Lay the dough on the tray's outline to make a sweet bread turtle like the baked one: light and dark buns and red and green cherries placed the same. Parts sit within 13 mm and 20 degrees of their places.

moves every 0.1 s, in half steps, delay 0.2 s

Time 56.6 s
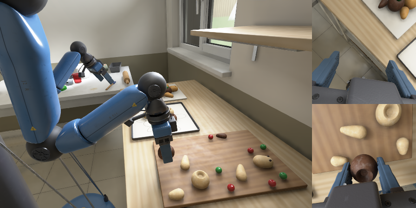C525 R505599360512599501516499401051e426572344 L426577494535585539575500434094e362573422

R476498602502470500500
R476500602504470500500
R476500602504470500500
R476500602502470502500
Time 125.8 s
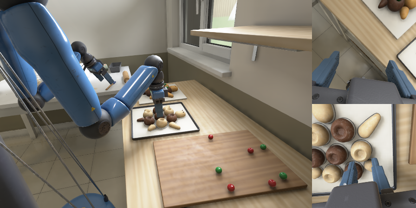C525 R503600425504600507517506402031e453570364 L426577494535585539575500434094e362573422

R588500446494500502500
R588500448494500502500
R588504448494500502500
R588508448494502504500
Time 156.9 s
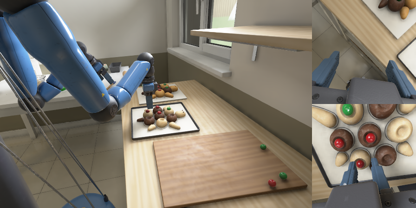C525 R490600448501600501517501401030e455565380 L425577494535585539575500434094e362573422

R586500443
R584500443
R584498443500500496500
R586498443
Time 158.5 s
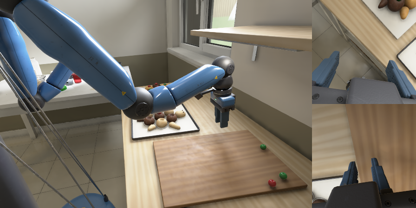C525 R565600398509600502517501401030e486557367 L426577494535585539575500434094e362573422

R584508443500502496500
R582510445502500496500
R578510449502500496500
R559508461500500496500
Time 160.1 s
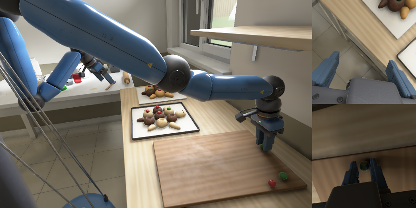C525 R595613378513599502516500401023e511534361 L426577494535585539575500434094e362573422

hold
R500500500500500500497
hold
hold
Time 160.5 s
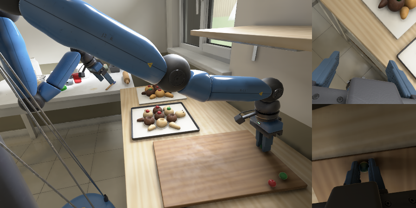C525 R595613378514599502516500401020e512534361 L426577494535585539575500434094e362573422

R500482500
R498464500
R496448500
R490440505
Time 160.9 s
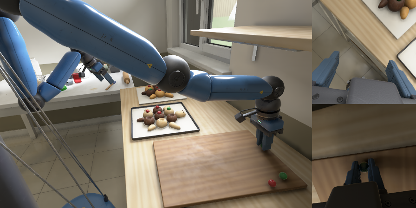C525 R595611378514599502516500401019e511534361 L426577494535585539575500434094e362573422

R474448520500500502500
R455466536
R436484550500500504500
R425496559498500504500
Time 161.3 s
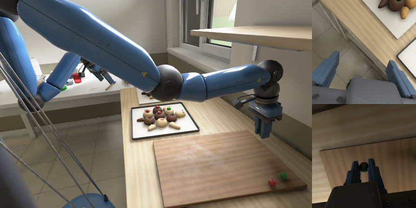C525 R591600381513599503516500401019e507540361 L426577494535585539575500434094e362573422

R421500563498500504500
R421500563501500506500
R421500561501500506500
R421502561498500504500
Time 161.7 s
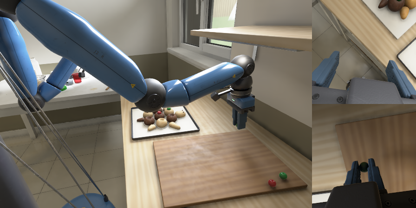C525 R575598394511599502516500401019e495550366 L426577494535585539575500434094e362573422

R421502561498500504500
R421500561501500506500
R421500561501500506500
R421500561
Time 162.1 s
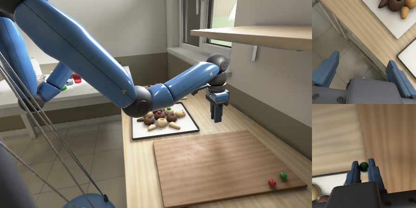C525 R557598408508600501516500401019e485557370 L426577494535585539575500434094e362573422

R421500561498500504500
R421502561499500506500
R421506563
R421508563500500504500
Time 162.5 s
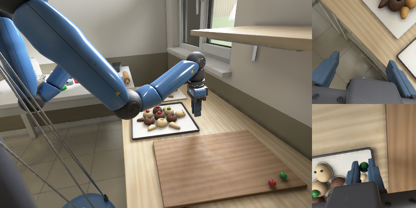C525 R537599423504600500516500401019e474560375 L426577494535585539575500434094e362573422

R423510559501500506500
R428512554
R447510541500500504500
R466506527
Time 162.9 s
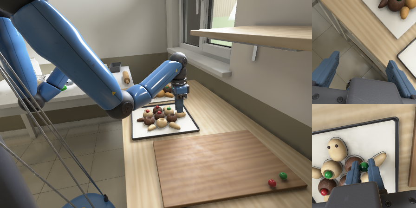C525 R522600435501600500516500401019e469562378 L426577494535585539575500434094e362573422

R485502513
R494502504
R500500500
hold
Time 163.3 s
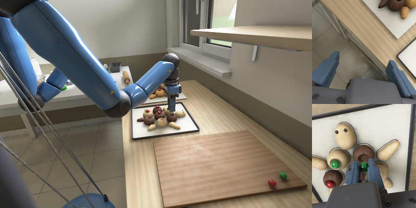C525 R516602440500600500516500401019e466562380 L426577494535585539575500434094e362573422

hold
hold
R500520500
R500538500
R500534500
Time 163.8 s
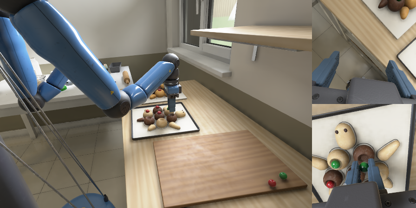C525 R516602440500600500516500401019e466562380 L426577494535585539575500434094e362573422

R500518500500500500506
hold
hold
hold
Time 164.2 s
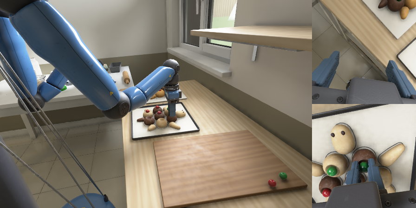C525 R516608440500600500516500401019e465562379 L426577494535585539575500434094e362573422

hold
hold
hold
hold
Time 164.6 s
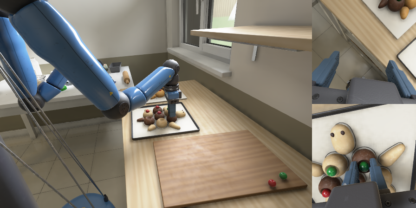C525 R516608440500600500516500401025e465562379 L426577494535585539575500434094e362573422

R500484500
R502466498500500500505
R513458485
R526462470
R542476448
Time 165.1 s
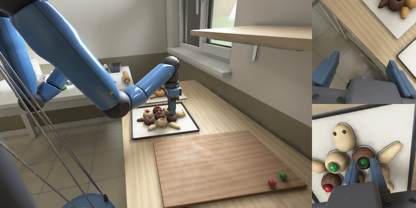C525 R517603438500600500516500401029e466562379 L426577494535585539575500434094e362573422

R554492431
R562500423
R564500420500500498500
R563500418
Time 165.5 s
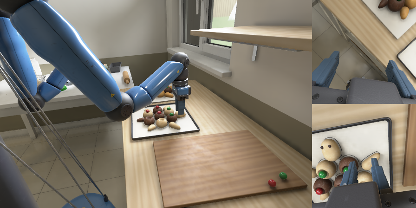C525 R526600427500600500516501401030e469562376 L426577494535585539575500434094e362573422

R563500418
R564500420
R564500420
R564500422
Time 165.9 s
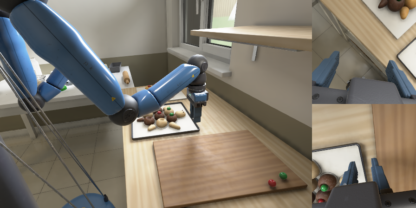C525 R542600407500600501516501401030e475562368 L426577494535585539575500434094e362573422

R564498420498500498500
R564498420
R564498420
R564500420
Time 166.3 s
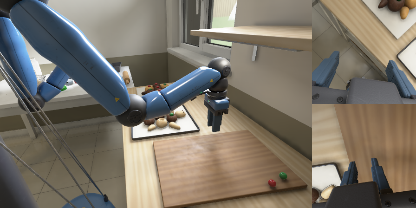C525 R555600391501600500516500401030e481560364 L426577494535585539575500434094e362573422

R564500420
R564500420500500498500
R564500420
R564504420
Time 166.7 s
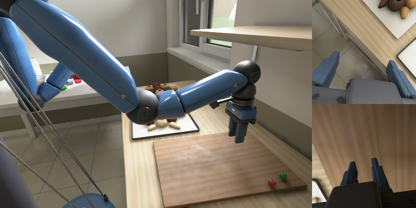C525 R571600371501600500516500401030e493554357 L426577494535585539575500434094e362573422

R562508423
R562510425
R558510427
R543508444
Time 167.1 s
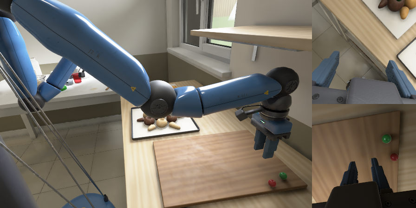C525 R583601356501600500516500401030e501547351 L426577494535585539575500434094e362573422

R527504466
R513502485
hold
R500498502500500498500
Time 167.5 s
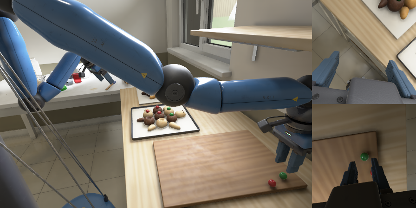C525 R592603345501600500516500401030e511537346 L426577494535585539575500434094e362573422

hold
hold
R500520500500500500497
R500540500
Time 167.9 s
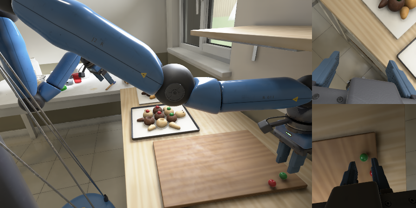C525 R592603345502600500516500401030e511536346 L426577494535585539575500434094e362573422

R500542500
R500536500500500500497
R500524500
R500510500500500498497
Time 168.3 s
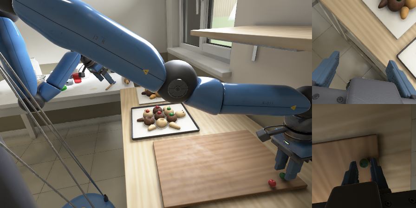C525 R592611345502600500516500401024e513534346 L426577494535585539575500434094e362573422

R500504500
R498502500500500500497
hold
hold
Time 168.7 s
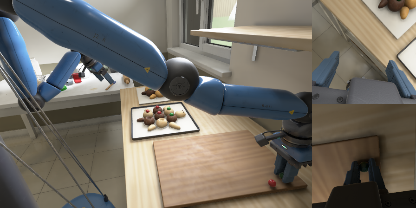C525 R592613345502600500516500401020e513533346 L426577494535585539575500434094e362573422

hold
R500482500
R500464500
R498448502
R491440507
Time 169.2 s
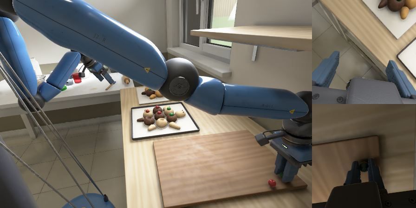C525 R592612345502600500516500401019e513534346 L426577494535585539575500434094e362573422

R474448522
R453466540
R436484556
R425496564
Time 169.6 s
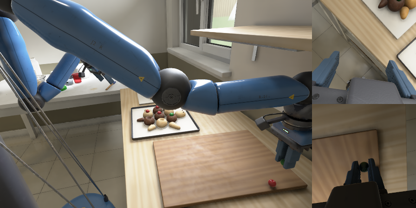C525 R589600347502600500516500401019e508540347 L426577494535585539575500434094e362573422

R421500567
R421502567500500502500
R419502569
R419502569
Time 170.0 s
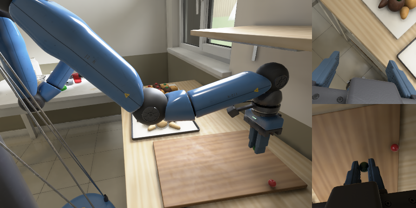C525 R574598361503600500516500401019e494553352 L426577494535585539575500434094e362573422

R421502569
R421502569502500498500
R421502569504500496500
R421502569504500496500
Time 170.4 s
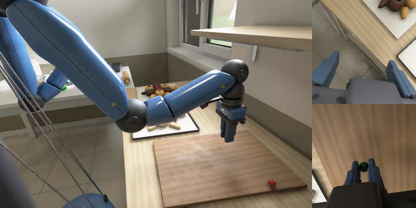C525 R557598376502600500516500401019e481562357 L426577494535585539575500434094e362573422

R421500567504500496500
R421500567504500496500
R423500569504500498500
R423500569506500498500
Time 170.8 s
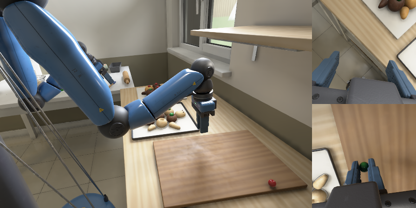C525 R539598391507600502516501401019e467567359 L426577494535585539575500434094e362573422

R423500567506500499500
R421500567
R421502567504498502500
R423502569
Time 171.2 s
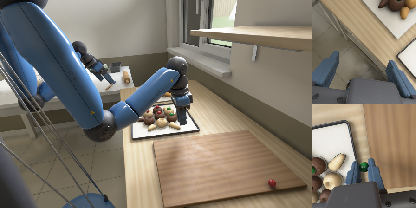C525 R522598406509599505516504401019e457570360 L426577494535585539575500434094e362573422

R423506569502500504500
R423510567501500506500
R423512565499500506500
R429512562499500506500
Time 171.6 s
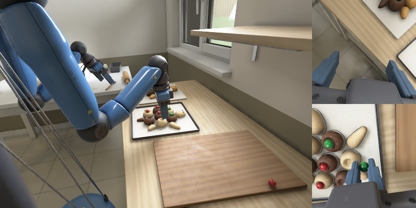C525 R502599423507600507517505402019e450571362 L426577494535585539575500434094e362573422

R446510547499500506500
R466506531498500504500
R485502513498500502500
R496500504
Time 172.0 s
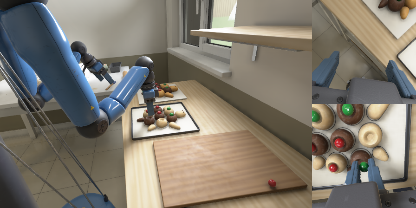C525 R489601433504600505516504401019e449570366 L426577494535585539575500434094e362573422

R500500500
hold
R500504498500500502500
R500522498496500504500
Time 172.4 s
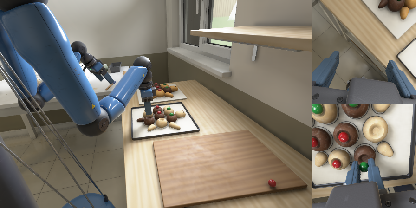C525 R487602435503600504516504401019e449570367 L426577494535585539575500434094e362573422

R500536500492500505500
R500530500494500502500
R500518500498500500506
hold
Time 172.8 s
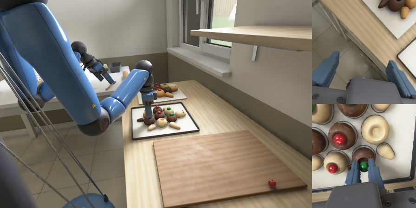C525 R487607435500600501516501401019e450570367 L426577494535585539575500434094e362573422

R500502500
hold
hold
hold
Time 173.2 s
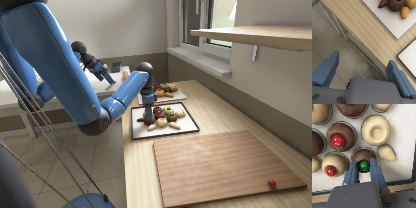C525 R487609435500600500516500401025e450570367 L426577494535585539575500434094e362573422

R500482500504500498500
R502466498510500495505
R513460487511500493500
R528462472508500495500
R546476452504500496500
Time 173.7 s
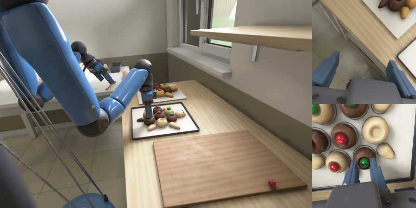C525 R488604435503600505516504401025e449570366 L426577494535585539575500434094e362573422

R563494435
R570500428498500498500
R572500428498500496500
R572500426
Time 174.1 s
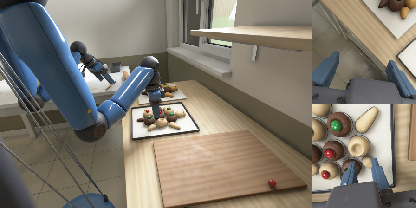C525 R499600423505600508516507402030e449571361 L426577494535585539575500434094e362573422

R572500424498500496500
R572500424496500498500
R572500426
R572500426496500500500
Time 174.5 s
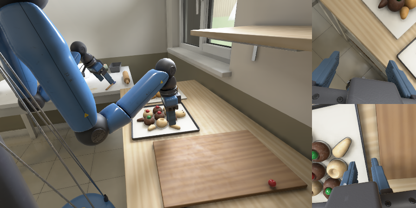C525 R517600405507600506517505402030e453571357 L426577494535585539575500434094e362573422

R572498426494500499500
R572498426494500501500
R572498426496500502500
R572500426496500504500
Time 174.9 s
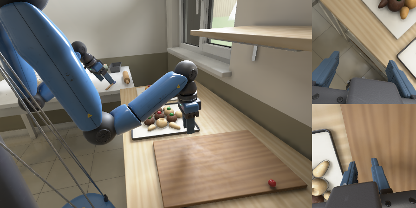C525 R533600388506600503517502401030e461569356 L426577494535585539575500434094e362573422

R570500428496500504500
R570500426496500504500
R570500426497500506500
R572498426
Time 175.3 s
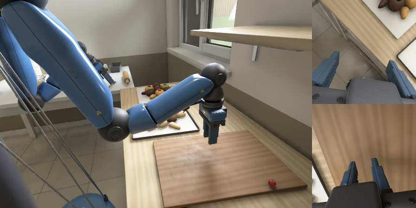C525 R547600374503600502517501401030e470567355 L426577494535585539575500434094e362573422

R572500426498500502500
R570504426
R570508428
R570510430
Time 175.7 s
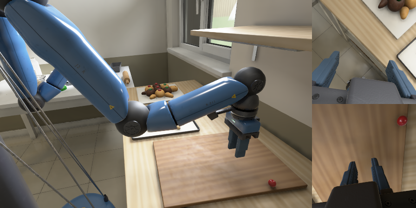C525 R563600357499600501517501401030e484560351 L426577494535585539575500434094e362573422

R565510434
R548508450
R532506469
R515502487
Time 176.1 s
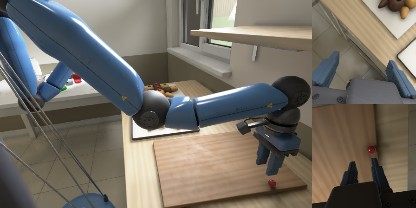C525 R577603342499600501517501401030e497551345 L426577494535585539575500434094e362573422

R504498496
hold
hold
R500522502500500500497
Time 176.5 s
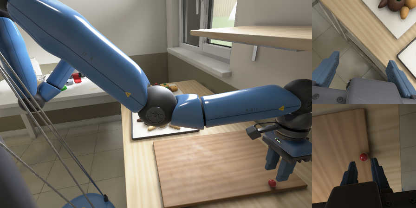C525 R580603339500600500517500401030e501548343 L426577494535585539575500434094e362573422

R500542502500500500496
R500542500
R500534500
R498522500
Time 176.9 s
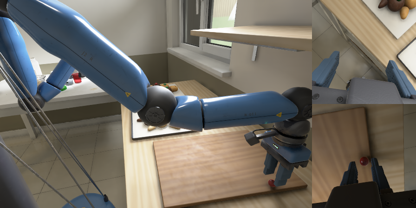C525 R580609339500600500517500401030e501548343 L426577494535585539575500434094e362573422

R498512500500500498497
hold
R500500500500500500497
hold
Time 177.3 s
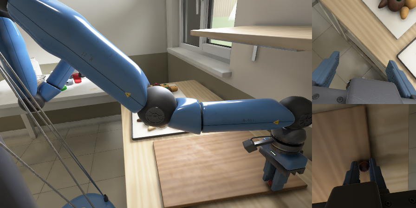C525 R580614339500600500517500401023e501548343 L426577494535585539575500434094e362573422

R500500500500500500497
hold
hold
R500484500
R500466500
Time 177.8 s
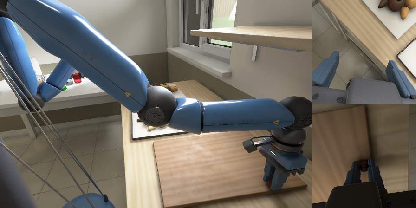C525 R580613339500600500517500401019e501548343 L426577494535585539575500434094e362573422

R498448502
R493438509
R476446526
R460464548
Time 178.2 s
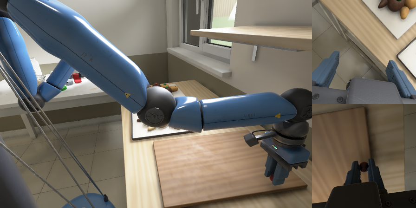C525 R580607339500600500517500401019e500549343 L426577494535585539575500434094e362573422

R443484565
R434496578
R431502582
R430500580
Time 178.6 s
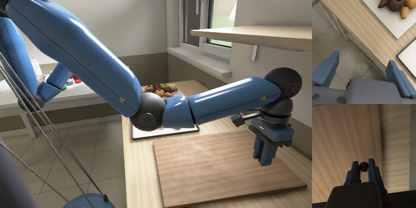C525 R572598349501600500517500401019e493554347 L426577494535585539575500434094e362573422

R430500580502500498500
R431502582502500496500
R431502582501500494500
R430500580503500494500
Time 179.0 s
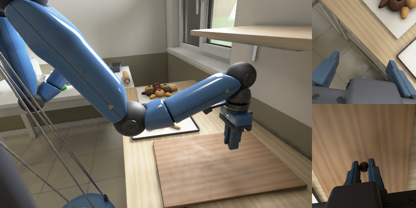C525 R557598367502600500517500401019e480562354 L426577494535585539575500434094e362573422

R430500580506500496500
R431500582506500496500
R431500582
R432500580504500500500
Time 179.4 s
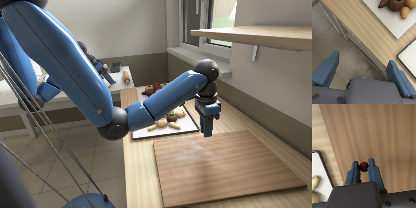C525 R541598385506600502517501401019e467567357 L426577494535585539575500434094e362573422

R432502580
R430504580502500502500
R433504582502500504500
R432508580502500506500
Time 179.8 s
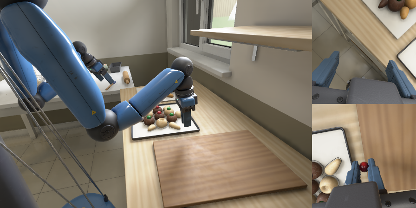C525 R526598403508600504517503401019e459570360 L426577494535585539575500434094e362573422

R432512580501500506500
R436512574499500506500
R453510556499500506500
R471506537498500504500
